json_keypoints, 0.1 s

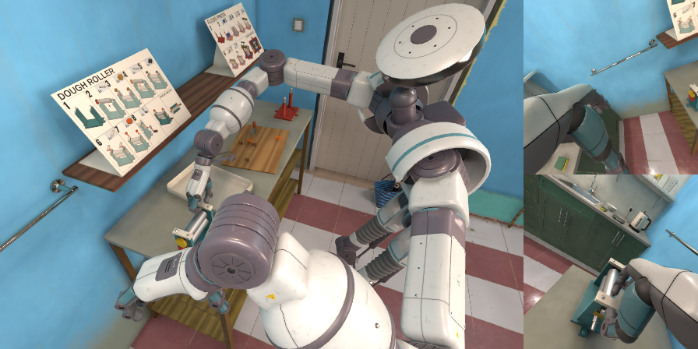R 752 38 957, 1 5 -100, 42 91 5, 16, tips 24 32 133, 26 83 136, 9 54 90. L 656 565 1295, 0 0 -100, -100 0 0, 119, tips 21 14 152, 30 -130 154, 6 -130 154. Base. Camera 516 785 1796, 1 -75 -67, -100 -1 0
{"right": {"points": [750.6, 32.0, 1076.9, 744.1, 21.7, 956.2, 759.1, 54.2, 957.9], "thumb": [24.1, 32.4, 133.3], "index": [25.9, 83.2, 135.6], "middle": [8.8, 54.0, 89.7]}, "left": {"points": [656.5, 565.0, 1414.7, 586.9, 564.9, 1294.7, 725.9, 565.0, 1294.6], "thumb": [21.4, 13.5, 151.9], "index": [29.9, -129.6, 153.6], "middle": [5.8, -130.1, 154.5]}, "base": [0.0, 0.0, 0.000]}

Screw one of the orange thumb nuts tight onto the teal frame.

{"right": {"points": [750.7, 32.1, 1101.3, 744.6, 22.5, 980.7, 758.9, 53.4, 982.3], "thumb": [24.0, 33.0, 133.2], "index": [25.9, 83.0, 135.7], "middle": [8.8, 54.1, 92.0]}, "left": {"points": [656.5, 565.1, 1414.9, 586.9, 564.8, 1295.0, 725.9, 564.9, 1294.9]}, "base": [0.0, -0.2, 0.000]}
